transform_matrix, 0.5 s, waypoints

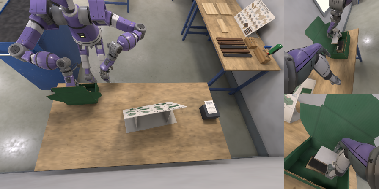R 519 -27 117, 0 9 -100, 100 -1 0, 30, tips 17 18 107, 15 82 111, 6 45 63, -11 43 55. L 429 208 199, 0 1 -100, -62 78 0, 60, tips 15 4 124, 15 -98 126, 6 -44 74, -10 -40 66. Base. Camera 1049 346 1039, -43 12 -89, 12 99 8
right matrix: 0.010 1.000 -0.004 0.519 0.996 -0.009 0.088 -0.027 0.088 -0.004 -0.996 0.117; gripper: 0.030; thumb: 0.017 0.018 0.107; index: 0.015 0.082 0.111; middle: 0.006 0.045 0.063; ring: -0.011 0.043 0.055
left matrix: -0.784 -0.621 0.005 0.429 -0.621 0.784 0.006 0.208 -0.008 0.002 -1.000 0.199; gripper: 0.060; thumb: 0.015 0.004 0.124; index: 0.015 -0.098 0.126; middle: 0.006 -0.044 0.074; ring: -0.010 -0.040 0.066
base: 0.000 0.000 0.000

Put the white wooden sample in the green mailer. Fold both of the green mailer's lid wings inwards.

right matrix: 0.007 1.000 -0.002 0.521 0.996 -0.006 0.087 -0.015 0.087 -0.002 -0.996 0.107; gripper: 0.016; thumb: 0.016 0.027 0.105; index: 0.016 0.069 0.107
left matrix: -0.816 -0.578 0.007 0.424 -0.578 0.816 0.003 0.220 -0.007 -0.001 -1.000 0.204; thumb: 0.015 0.005 0.124; index: 0.015 -0.098 0.125; ring: -0.010 -0.040 0.065
